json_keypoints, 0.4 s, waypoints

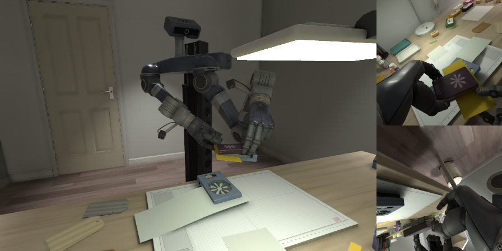R 336 440 826, 17 97 -15, -67 1 -74, 16, tips 15 25 124, 15 69 126, 6 43 74, -10 40 66, -22 39 60. L 343 530 843, 18 -23 -96, -82 -57 -1, 49, tips 16 -16 124, 23 -80 125, 6 -79 126, -10 -43 56, -22 -42 51. Camera 861 749 1024, -75 -63 -20, -64 77 -3
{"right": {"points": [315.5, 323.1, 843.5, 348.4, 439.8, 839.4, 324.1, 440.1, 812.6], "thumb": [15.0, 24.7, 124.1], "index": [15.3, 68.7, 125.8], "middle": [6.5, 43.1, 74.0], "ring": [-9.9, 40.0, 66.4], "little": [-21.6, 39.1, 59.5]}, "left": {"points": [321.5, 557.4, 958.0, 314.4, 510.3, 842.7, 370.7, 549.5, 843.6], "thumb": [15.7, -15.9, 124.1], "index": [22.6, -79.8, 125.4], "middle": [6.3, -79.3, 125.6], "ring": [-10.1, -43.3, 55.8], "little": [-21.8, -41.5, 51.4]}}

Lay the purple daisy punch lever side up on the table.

{"right": {"points": [306.2, 272.9, 847.6, 338.9, 389.7, 843.3, 314.8, 389.9, 816.7], "thumb": [15.4, 24.0, 124.1], "index": [15.3, 68.3, 125.8], "middle": [6.4, 43.4, 73.3], "little": [-21.5, 39.0, 59.5]}, "left": {"points": [321.2, 557.5, 958.7, 320.2, 514.4, 843.5, 364.5, 545.2, 844.2], "thumb": [19.0, -59.8, 108.2], "index": [20.9, -55.8, 120.5], "middle": [5.9, -57.8, 119.4], "ring": [-10.2, -43.6, 55.6], "little": [-21.1, -40.7, 52.1]}}
